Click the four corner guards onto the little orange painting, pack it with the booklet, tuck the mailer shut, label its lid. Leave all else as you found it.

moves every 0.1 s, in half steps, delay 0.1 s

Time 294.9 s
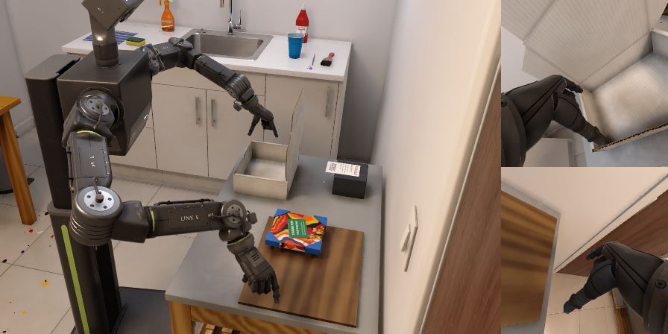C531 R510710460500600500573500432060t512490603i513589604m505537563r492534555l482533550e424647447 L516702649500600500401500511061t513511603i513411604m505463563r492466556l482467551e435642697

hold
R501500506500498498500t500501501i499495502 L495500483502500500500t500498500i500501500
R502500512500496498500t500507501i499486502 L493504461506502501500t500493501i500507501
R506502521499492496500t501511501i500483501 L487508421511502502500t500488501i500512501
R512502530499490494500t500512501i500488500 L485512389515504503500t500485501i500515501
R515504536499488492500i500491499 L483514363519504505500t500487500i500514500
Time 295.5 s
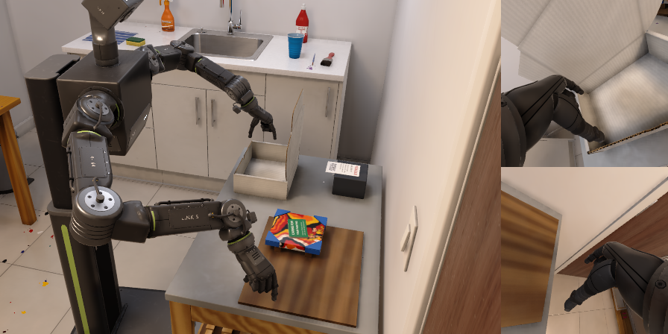C531 R511710463501600500575499434046t513496604i513574605m505537563r492534555l482533550e425647448 L515703642499600504401498511047t513502604i513421605m505463563r492466556l482467551e440650694

R518504539499486492500t500505499i500489500 L481514353519506505500t500488500i500513500e597586419
R515504538499486492500t500504498i500488500 L480512359519506503500t500487500i500512500e616528421
R513502534499488494500t500508499i500488500 L480508371517506503500t500487500i500512500e635456426
R510502533499490494500t500511500i500495500 L482510383517504503500i500510500e648402421
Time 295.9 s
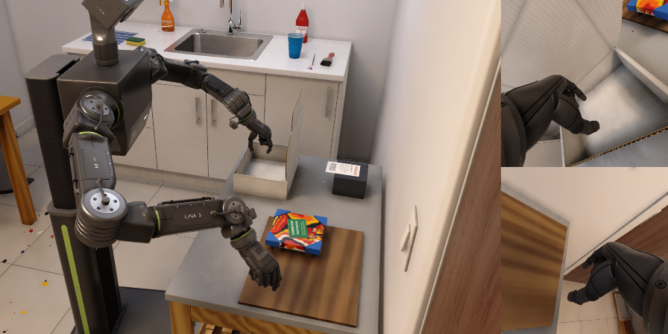C531 R514711468505600499580495440031t513505604i513562605m505537563r492534555l482533550e427649449 L512706619497599514401495514024t513486605i513437605m505463563r492466556l482467551e457658682

R513502534499488492500t500512500i500495500 L482512379517504503500t500492500i500505500e659370391
R515504538499486492500t500511500i500497500 L480514373519504505500t500497500i500504500e656360347
R516504540499486492500i500499500 L481514365523504504500t500497500e639372309
R516504542499486492500t500502499i500495499m500500499r500500499l500500499 L482512361525504503500t500493498i500509498m500500499r500500499l500500499e609394288
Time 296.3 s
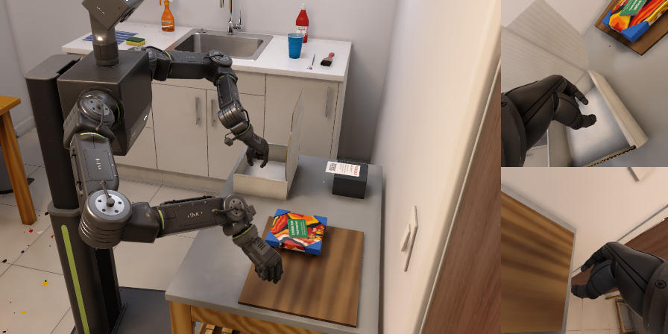C531 R516711474509600499583492445015t513518604i513556605m505537563r492534555l482533550e429651450 L509708598495597522402492516011t513478605i513444605m505463563r492466556l482467551e482638661

R516504544498486490500t500501500i500499500m500499500r500499500l501500500e514510508 L481512357525504503500t500499500i499500500m499500500r500501500e575422279
R516504544498484490500r500500501e519514513 L480512351523504504500t500493498i500506498m500500499r500500499e544446280
R517504546498484490500t500503500i500499500m500500499r500500499l500500499 L483514355521504504500t500502501i500496501m500500501r500500501e517460285
R517504546499484492500t500501500i500501500m500501500r500501500l500500501 L495514365517506505500i500497501e495464308
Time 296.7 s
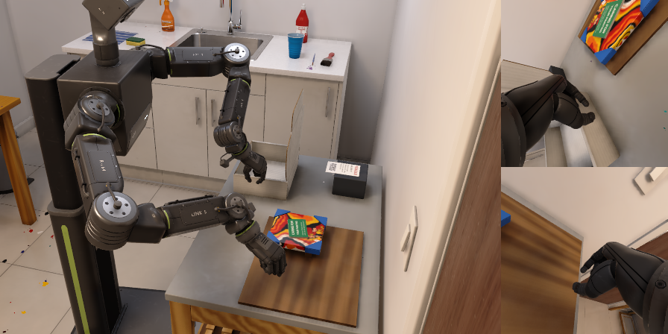C531 R520712480514599499587487452012t513520604i513554605m505536563r492534556l482533550e431653452 L507710575494593536402487516004t513473604i513449604m505463562r492466555l482467550e491627626

R517504546499486492500t500501500i500499500l500500501 L525512392513504502500e487492356
R517504546499486492500t500503499i500497499m500500499r500500499l500500499 L557510422508504500500e489526421
R517502546496486491500t500501500i499500500m500500501r500499500l500500499e514508510 L587506455m500500499e494548467
R517504548497484493500t500503500i500497500m500500499r500500499e517518515 L606510478e498562490
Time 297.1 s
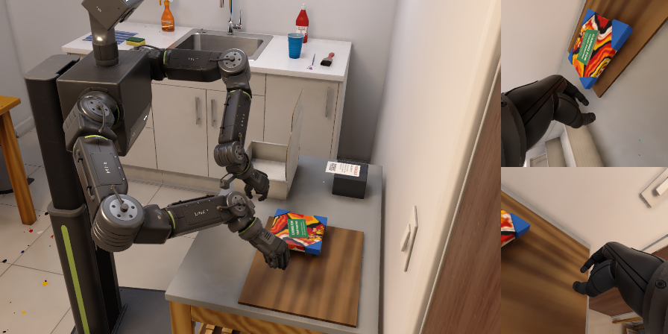C531 R523713487518598499590483460009t513523604i513552605m505537562r492534555l482533550e434655454 L511712558493590543403484517009t513476605i513446606m505463563r492466556l482467550e490629608

R519502545496484491500t500502500m500500498r500500499l500500499e517516515 L618506488e495572497
R516504544499484492500t500503500r500500498l501500498 L622508491e491584494
R516504542499486492500t500500501i500503500m500500501r500500501l500500501 L621508494e484588481
R516504540499486492500 L615508497e475582466
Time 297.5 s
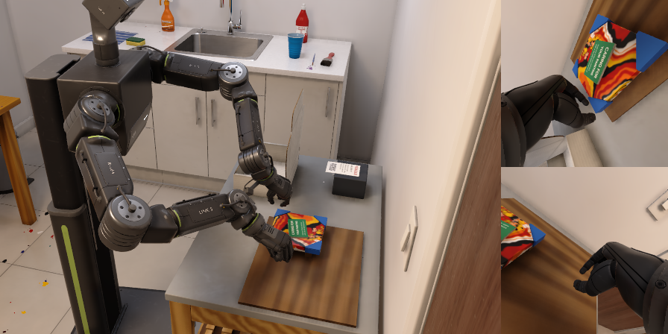C531 R526714494523597499592478468006t513525604i513551605m505537560r492534553l482533548e437658456 L530713554492590543403483518009t513476605i513446606m505463562r492466556l482467550e488640606

R513502534t500499500 L592508503e476566458
R509500525499492494500 L566508506e477548462
R503500516 L538508509
R500498510 L520504508
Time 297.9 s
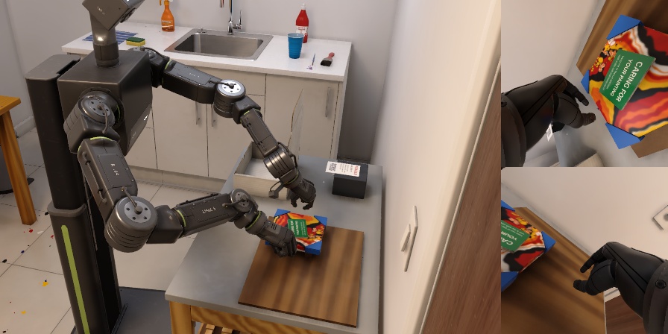C531 R528715499526597500593475473009t513524604i513554605m505537562r492534555l482533550e438659458 L545714553492590543403483517009t513476605i513446606m505463562r492466556l482467550e485649599

R499498506 L509502506
hold
hold
hold
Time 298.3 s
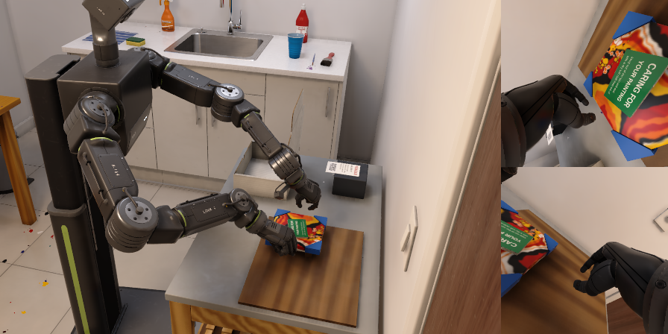C531 R528715500527596500593474474009t513524604i513554605m505537562r492534555l482533550e438660458 L547715554493590543403484518009t513476605i513446606m505463562r492466556l482467550e484649599

hold
hold
L497498505
L495496507
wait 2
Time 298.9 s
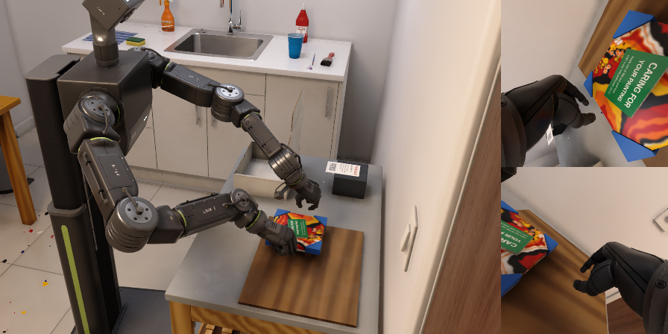C531 R529715500527596500593474474009t513524604i513554605m505537562r492534555l482533550e438660458 L547715554493590543403484518009t513476605i513446606m505463562r492466556l482467550e485649600

hold
hold
R497504505 L498504509
R498510509 L499510516
R496522513 L501522528498502500500
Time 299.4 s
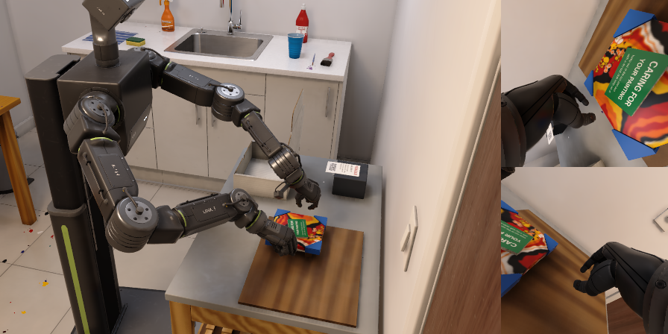C531 R528715500527596500593474474009t513524604i513554605m505537562r492534555l482533550e438660458 L547715554493590543403484518009t513476605i513446606m505463562r492466556l482467550e485649600

R495532515 L504532534
R495540515500502500500 L504542530e490534514
R496544511 L501544518496502501500
R497538507 L497538505492500501500
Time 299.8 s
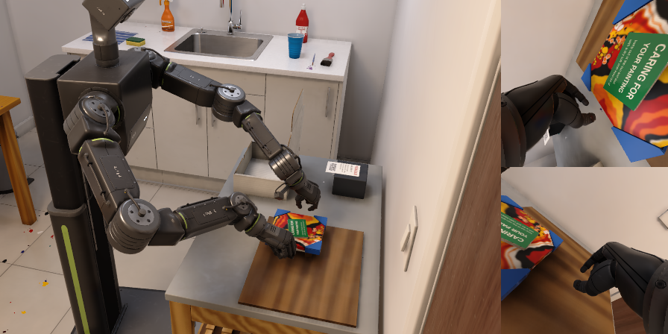C531 R528720502527596500593474473009t513524604i513554605m505537562r492534555l482533550e439663460 L547721559493590543403484519009t513476605i513446606m505463562r492466556l482467550e485654603

R499528504 L495526493484500503500
L493512483477500506500
L490504478473500507500
R499500504 L489500474469500508500
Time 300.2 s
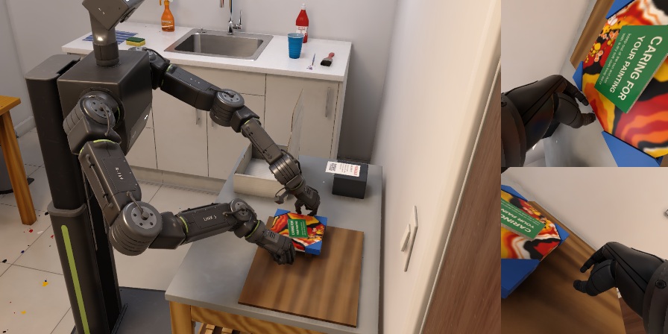C531 R528725502527596500593474473009t513524604i513554605m505537562r492534555l482533550e439665462 L547725557491593535403483520009t513476605i513446606m505463562r492466556l482467550e484656605

R499498504 L488498470469500508500
R499498504 L488498470467500508500
R499498504 L488496470467500508500
R499498506 L488498470467500508500
